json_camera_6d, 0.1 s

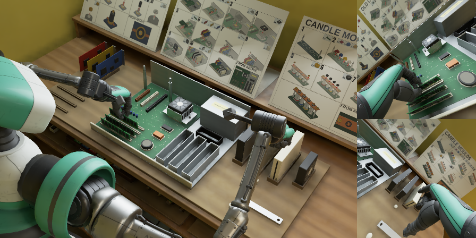R 238 87 1154, 1 74 68, 47 -60 65, 72, tips 15 -12 123, 16 106 124, 6 44 75, -10 40 66, -21 39 60. L -184 -16 1423, 1 72 70, -58 58 -58, 0, tips 15 -39 124, 25 -52 125, 6 -53 125, -10 -43 56, -22 -42 51. Base. Camera 1026, 0 -74 -68
{"right": {"position": [0.238, 0.087, 1.154], "rotation": [-0.882, -0.311, 0.353, 0.470, -0.602, 0.645], "gripper": 0.072, "thumb": [0.015, -0.012, 0.123], "index": [0.016, 0.106, 0.124], "middle": [0.006, 0.044, 0.075], "ring": [-0.010, 0.040, 0.066], "little": [-0.021, 0.039, 0.060]}, "left": {"position": [-0.184, -0.016, 1.423], "rotation": [0.817, 0.394, -0.422, -0.577, 0.576, -0.579], "gripper": 0.000, "thumb": [0.015, -0.039, 0.124], "index": [0.025, -0.052, 0.125], "middle": [0.006, -0.053, 0.125], "ring": [-0.010, -0.043, 0.056], "little": [-0.022, -0.042, 0.051]}, "base": [0.000, 0.000, 0.000]}

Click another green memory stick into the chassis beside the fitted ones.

{"right": {"position": [0.238, 0.087, 1.154], "rotation": [-0.882, -0.311, 0.353, 0.470, -0.602, 0.645], "gripper": 0.072, "thumb": [0.015, -0.012, 0.123], "index": [0.015, 0.106, 0.124], "middle": [0.006, 0.044, 0.075], "ring": [-0.010, 0.040, 0.066], "little": [-0.021, 0.039, 0.060]}, "left": {"position": [-0.184, -0.015, 1.422], "rotation": [0.816, 0.403, -0.413, -0.577, 0.577, -0.578], "gripper": 0.000, "thumb": [0.018, -0.056, 0.118], "index": [0.022, -0.043, 0.122], "middle": [0.005, -0.045, 0.121], "ring": [-0.010, -0.043, 0.056], "little": [-0.021, -0.042, 0.051]}, "base": [0.000, 0.000, 0.000]}
